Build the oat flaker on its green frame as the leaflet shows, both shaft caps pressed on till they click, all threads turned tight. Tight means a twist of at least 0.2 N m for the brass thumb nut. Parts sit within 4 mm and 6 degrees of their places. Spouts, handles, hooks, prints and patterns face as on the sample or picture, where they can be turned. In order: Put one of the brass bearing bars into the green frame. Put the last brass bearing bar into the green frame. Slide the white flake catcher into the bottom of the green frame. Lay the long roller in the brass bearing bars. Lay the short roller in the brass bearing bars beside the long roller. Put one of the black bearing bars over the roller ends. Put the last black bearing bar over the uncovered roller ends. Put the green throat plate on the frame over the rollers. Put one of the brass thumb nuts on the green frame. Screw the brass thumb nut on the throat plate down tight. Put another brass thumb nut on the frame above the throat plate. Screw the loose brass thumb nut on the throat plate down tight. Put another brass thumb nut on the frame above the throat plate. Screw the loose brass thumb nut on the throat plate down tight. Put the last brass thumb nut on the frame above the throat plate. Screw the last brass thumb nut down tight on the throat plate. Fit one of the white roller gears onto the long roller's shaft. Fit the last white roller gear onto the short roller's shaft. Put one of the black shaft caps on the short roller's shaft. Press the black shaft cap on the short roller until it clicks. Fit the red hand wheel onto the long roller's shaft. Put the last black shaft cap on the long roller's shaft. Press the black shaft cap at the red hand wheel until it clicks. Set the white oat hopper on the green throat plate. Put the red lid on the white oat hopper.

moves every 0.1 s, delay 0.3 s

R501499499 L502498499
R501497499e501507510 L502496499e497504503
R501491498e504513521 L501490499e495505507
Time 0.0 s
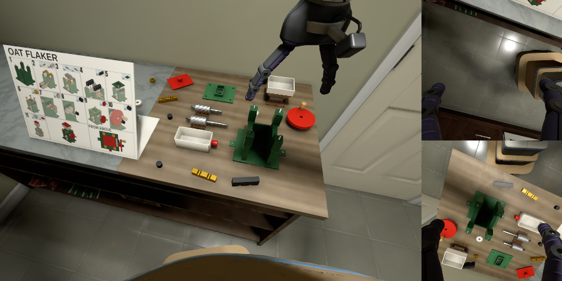C553 R534555323500600500401500489126t500426646i500574647e578477287 L346567308500600500599500511126t500575646i500426647e393490277

R502486499e503506519 L501486498e494502508
R502487499e499496509 L502487498e496498505
hold
L502497498
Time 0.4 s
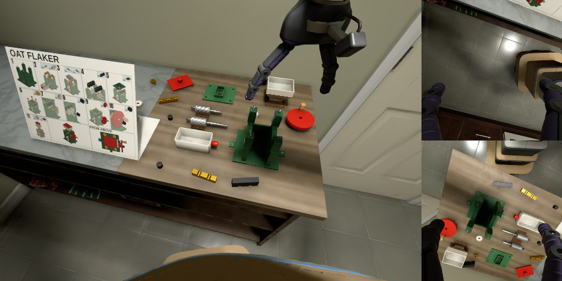C553 R534554323500600500401500489126t500426646i500574647e579482293 L346566308500600500599500511126t500575646i500426647e392494279

hold
hold
hold
hold
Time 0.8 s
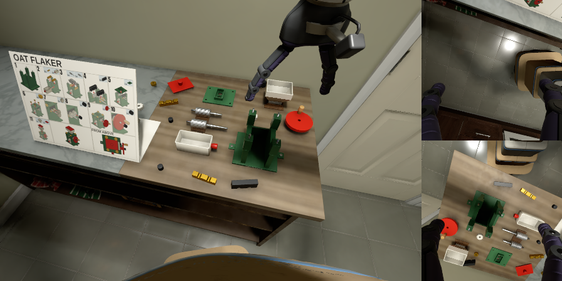C553 R534555323500600500401500489126t500426646i500574647e579483294 L346567308500600500599500511126t500575646i500426647e392495279

L503498498499501501500
L504498498498503501500
L505499499497505501500
L507499499495507502500
L508498499493510502500
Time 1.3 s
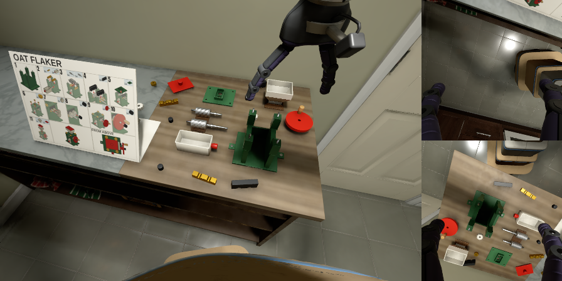C553 R534555323500600500401500489126t500426646i500574647e579483293 L346567308499600498600501509126t500575646i500426647e392495280

L510497500492512503500
L510497500490514503500
L511497499488515504500
L511496500487517504500
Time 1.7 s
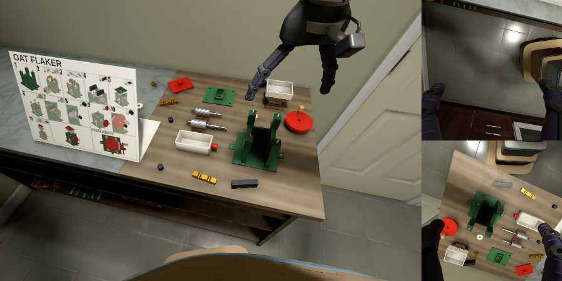C553 R534555323500600500401500489126t500426646i500574647e579483293 L348566308495599490600504495126t500575646i500426647e395496282

L513495501485519504500
L513493501483520505500e514505509
L512492501482521507500e518507512
L512491502480522508500e519510513
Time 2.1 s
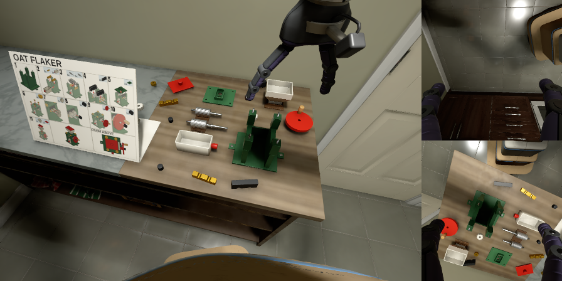C553 R534555323500600500401500489126t500426646i500574647e579483293 L352565309485595474595506470126t500575646i500426647e399498285

L510490502477521510500e517514513
L506490501474517513500e518519514
L498492496474510519500e516526514
L488496486477499526500
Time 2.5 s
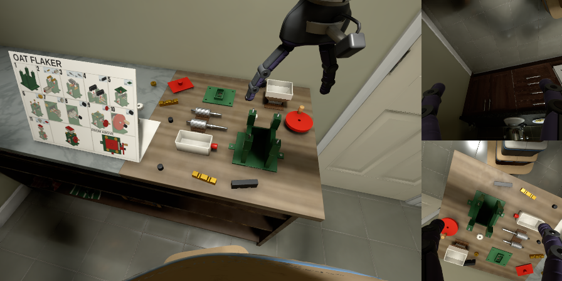C553 R534555323500600500401500489126t500426646i500574647e579483293 L355561310464582455581504441126t500575646i500426647e407502290

L476500475484487534500
L467502465493480540500
L462499459499480545500
L461494458502482550500
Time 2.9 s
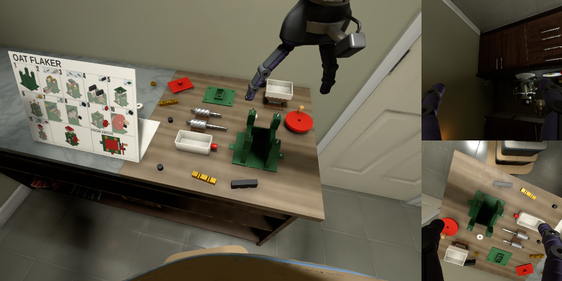C553 R534555323500600500401500489126t500426646i500574647e579483293 L349559305441547434578512439126t500575646i500426647e412515296

L464487461503487553500
L468479465503493556500
L472471470502500559500
L479465479501507560500
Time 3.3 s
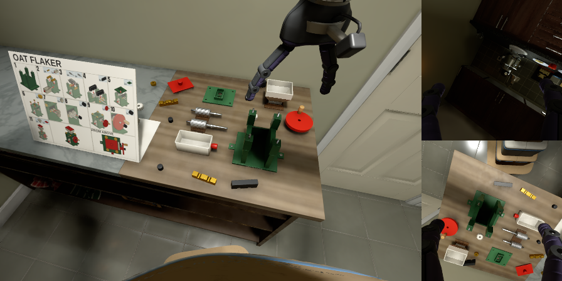C553 R534555323500600500401500489126t500426646i500574647e579483293 L336557291442512419570558458126t500575646i500426647e410528297

L485461490500515561500
L492458502498524561500
L500457515495531558500
L510460528492537553500e491542478
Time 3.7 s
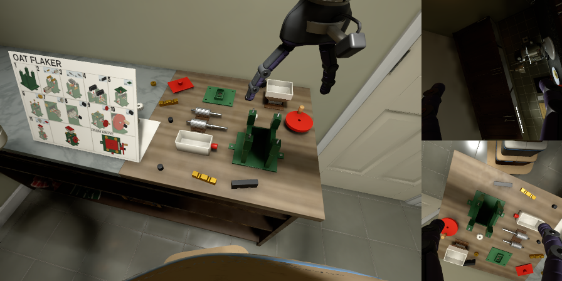C553 R534555323500600500401500489126t500426646i500574647e579483293 L325544282449469420503592462126t500575646i500426647e407546295

L518464539487541547500e489539475
L525470549482540539500e488536472
L530478555477536531500e486531470
L534487558472534528500e479528466
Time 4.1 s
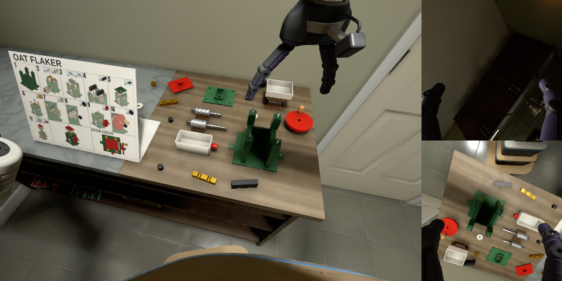C553 R534554323500600500401500489126t500426646i500574647e579483293 L328525293462423449417553481126t500575646i500426647e403568285

L533497549468535530500
L529504525467541533500
L530505493470546533500
L541502470475544530500
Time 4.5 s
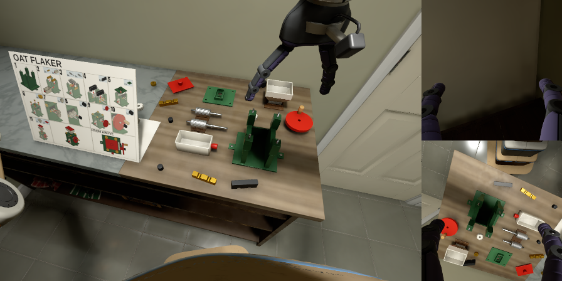C553 R534555323500600500401500489126t500426646i500574647e579483293 L340519315482402488402516512126t500575646i500426647e398577276

L559502462479541529500
L575506462481538527500
L587511462480537525500e484493442
L593513469475535525500e484485451
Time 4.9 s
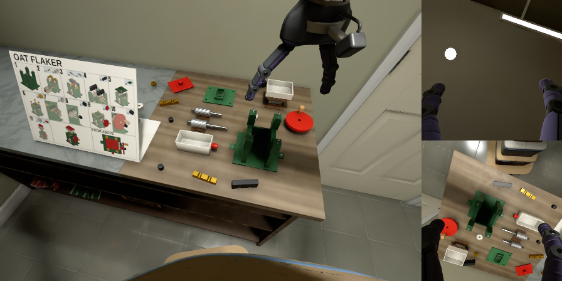C553 R534554323500600500401500489126t500426646i500574647e580483294 L360523310538410522431489572126t500575646i500426647e378584243

L598513487466529529500e475472466
L584516520461513534500e467459491
L558520546464495538500e466453513
L530522556469485539500e470450524
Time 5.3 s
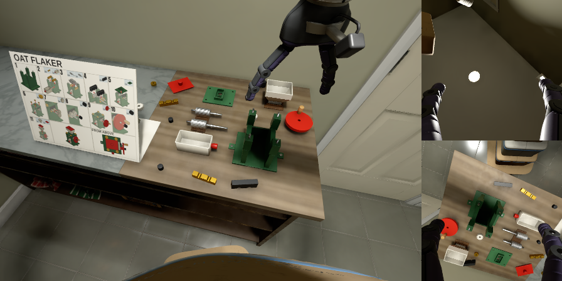C553 R534555324500600500401500489126t500426646i500574647e579483294 L392528299571433521472499596126t500575646i500426647e373583226

L509519547472484533500e477454526
L502511530472489522500e483458524
L504504513470495509500e488464520
L508499500468499500500
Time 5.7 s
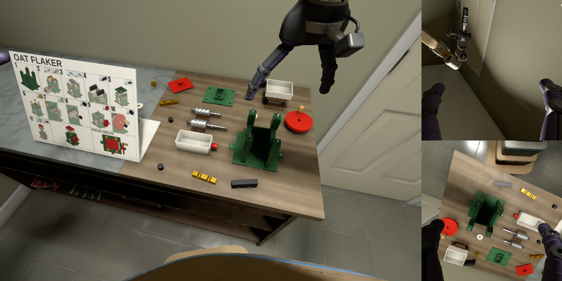C553 R534555324500600500401500489126t500426646i500574647e579483294 L413538317589489545459529587126t500575646i500426647e361566228

L509497493466501495500
L507495490466501494500e496473515
L506495488467500494500e496473510
L505497487470499496500e497476508
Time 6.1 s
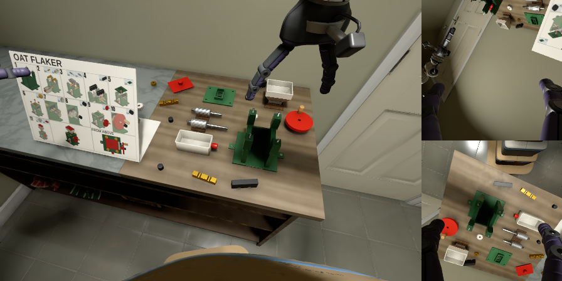C553 R534554324500600500401500489126t500426646i500574647e579483294 L414541322586520546451558565126t500575646i500426647e356552237

L508500487476500500500e499479509
L513504488485503505500e501483512
L520510488495508510500e501485515
L526515488504514514500e503486518
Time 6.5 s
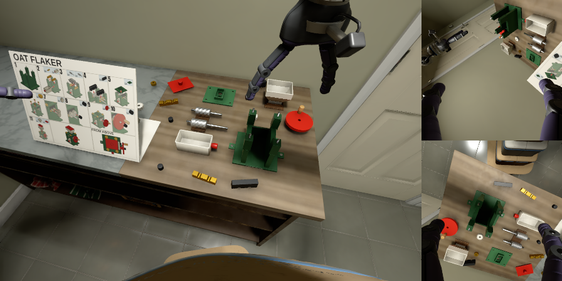C553 R534554324500600500401500489126t500426646i500574647e579483294 L417541317588534533456585529126t500575646i500426647e355539241

L528518488511518518500e506485519
L527520486515521520500e505484520
L525522484517524521500e506482520
L519522484517525520500e507480518
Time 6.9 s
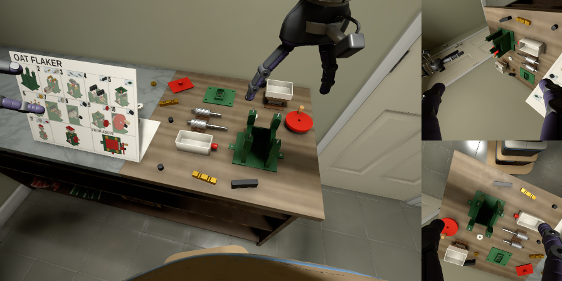C553 R534555324500600500401500489126t500426646i500574647e579483294 L424547312585547521448578535126t500575646i500426647e355535245

L513521484516524519500e507480515
L508521484515524519500e507479513
L503520485514523519500e508477511
L498518485512522518500e509476509
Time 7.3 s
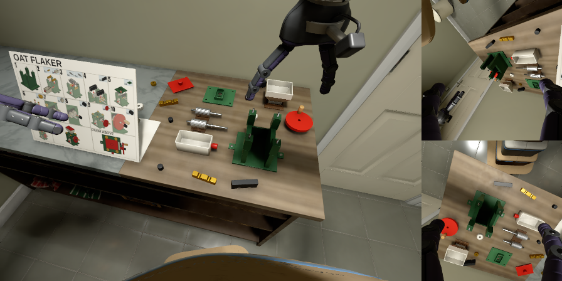C553 R534555324500600500401500489126t500426646i500574647e579483294 L432557306574567508448549570126t500575646i500426647e357528252

L494516486511521518500e508475506
L490515486510520517500e508477504
L487513487508519516500e508478503
L485511488506518515500e508479502
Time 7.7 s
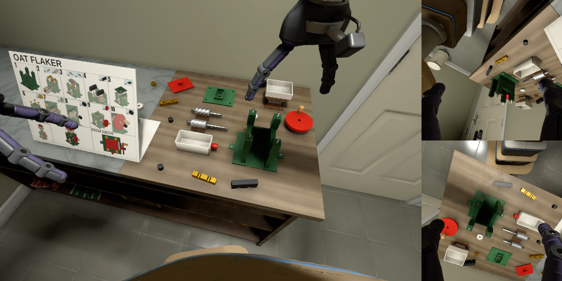C553 R534555324500600500401500489126t500426646i500574647e579483294 L432566300555583501466521592126t500575646i500426647e360519255

L483509489506517515500e508479501
L483508489505515514500e507481499
L482506489504514513500e507482498
L482504490503513511500e506485497
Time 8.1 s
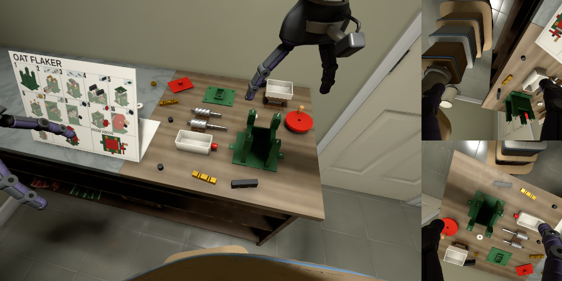C553 R534555324500600500401500489126t500426646i500574647e579483294 L424572295533594500492503600126t500575646i500426647e363508255

L482502491502512511500e506484497
L483502491501510510500e506485497
L485501492501509509500e506487497
L486500493501508508500e505489497
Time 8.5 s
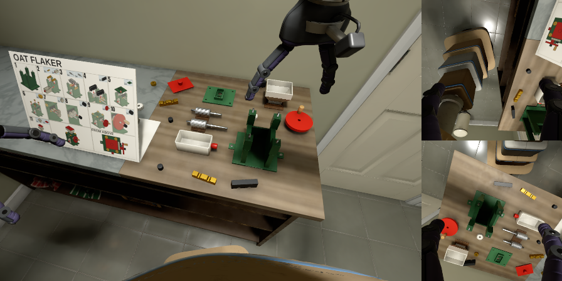C553 R534555324500600500401500489126t500426646i500574647e579483294 L415575291517599500512498599126t500575646i500426647e365501253

L488499493501507507500e504490497
L490499494500505506500e503492498
L492499495500504504500e504493498
L493499495500503504500
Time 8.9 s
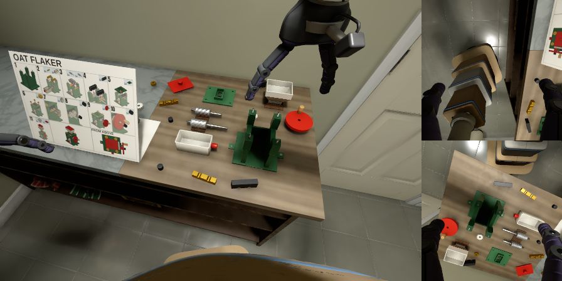C553 R534555324500600500401500489126t500426646i500574647e579483294 L409576289506600500523499597126t500575646i500426647e367496251

L496498496500503503500
L498499497
hold
hold
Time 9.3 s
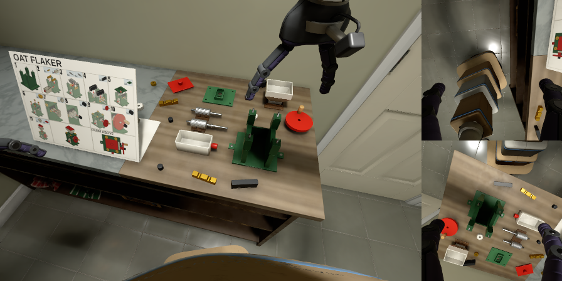C553 R534555324500600500401500489126t500426646i500574647e579483294 L405576287501600500528500596126t500575646i500426647e368495250

L501498499
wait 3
L502498499
L502497498
hold
hold
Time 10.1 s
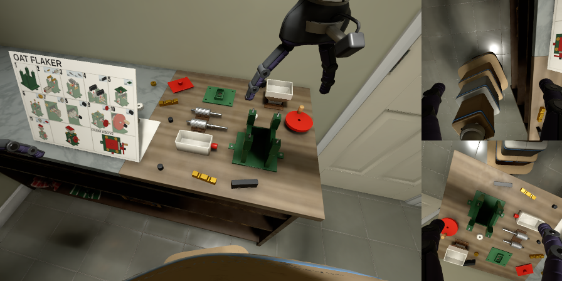C553 R534555324500600500401500489126t500426646i500574647e579483294 L405576287500600500529500596126t500575646i500426647e368494250

hold
R510504495e510500497 L494504499500496500500t500492500i500508500
R521510490e522499493 L484509500500491500500t500488500i500512500
R534516483500499500500e534499487 L475514500500484500500t500489500i500511500
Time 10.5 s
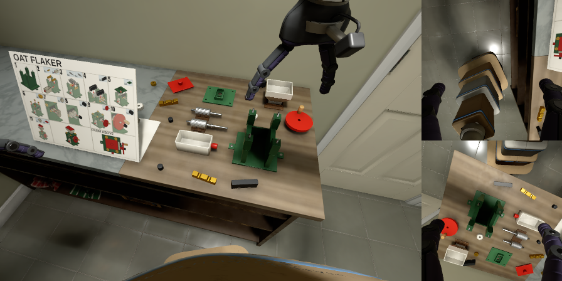C553 R534555324500600500401500489126t500426646i500574647e579483294 L405576287500600500529500596126t500575646i500426647e368494249

R543521479e541500481 L471517500501480501500t500491500i500511500
R549525475500499500500e547508481 L475516500500482501500t500493500i500511500
R552527474500499500500e549517483 L482511500500488501500i500511500
R550526476500499500500e546521483 L491505499t500495500i500511500
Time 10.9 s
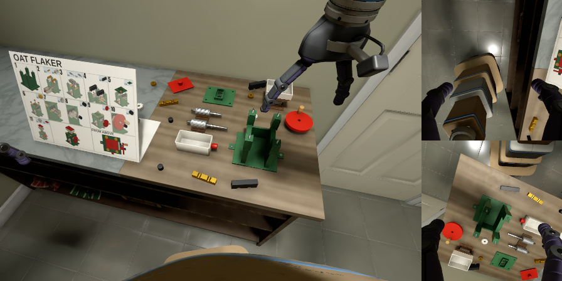C553 R546561318500600500401500488126t500426646i500574647e592483288 L395582287501600500509500600105t500561646i500439647e363501246

R545523478499499500500 Lt500494500i500511500
R535517483 L500499499t500493500i500511500
R524512488 Lt500492500i500511500
R512505494500499499500 Lt500492500i500512500
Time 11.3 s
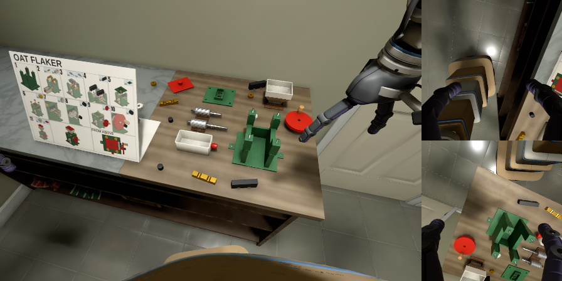C553 R563571309499600501401500487126t500426646i500574647e607488282 L390585288500600500498500600087t500555646i500451647e361504245

R503500497 Lt500492500i500512500
Lt500492500i500512500
Lt500493500i500513500
Lt500489500i500506500
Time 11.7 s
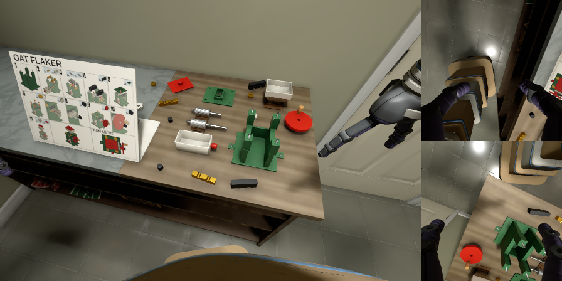C553 R571576305499600500401499486126t500426646i500574647e617495277 L390585288500600500498500600065t500545646i500464647e360504245

L501498499500499500500t500488500i500506500
Lt500487500
R501498498 Lt500497499i500506498
Lt500488496i500520493
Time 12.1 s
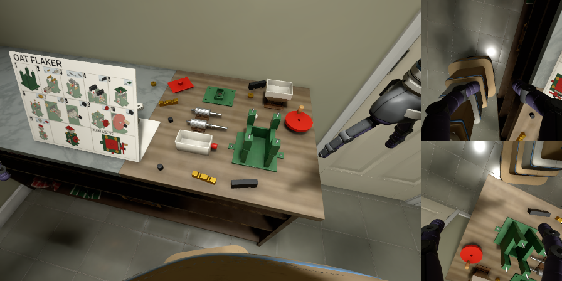C553 R571576305500600500401500486126t500426646i500574647e617495277 L390585288500600500498500600042t500535647i500476647e361504245

Lt500495499i500506498
Lt500486496i500515494
Lt500501501i500493502
Lt500503502i500489504 B500500498
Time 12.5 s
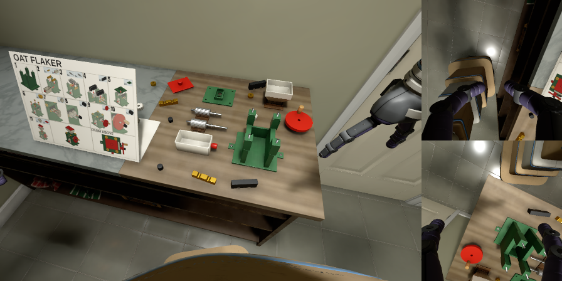C553 R572575305500600500401500486126t500426646i500574647e617495277 L390585288500600500498500600014t500521644i500490643e361504246

B500501492
B500502482
B499504472
Li500499500 B499505464
